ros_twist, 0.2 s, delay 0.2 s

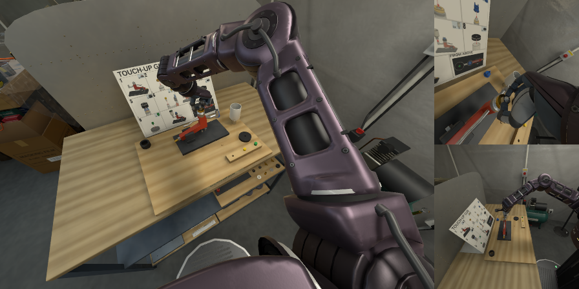R 597 -111 1027, 0 0 -100, 44 -90 -1, 6, tips 14 25 90, 15 51 91, 6 37 53, -8 35 48, -18 34 44. Base. Camera 125 -25 1380, 61 -20 -77, -31 -95 0

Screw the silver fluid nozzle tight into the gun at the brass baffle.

twist: {linear: {x: 0.002, y: -0.001, z: -0.001}, angular: {x: 0.02, y: -0.01, z: 1.75}}
gripper: {position: 0.012}
thumb: {thumb_x: 0.000, thumb_y: 0.007, thumb_z: 0.000}
index: {index_x: -0.001, index_y: 0.005, index_z: 0.001}
middle: {middle_x: 0.000, middle_y: 0.000, middle_z: 0.014}
ring: {ring_x: 0.000, ring_y: -0.003, ring_z: 0.007}
little: {little_x: 0.002, little_y: -0.002, little_z: 0.007}
cmd_vel: {linear: {x: 0.000, y: 0.000}, angular: {z: 0.00}}
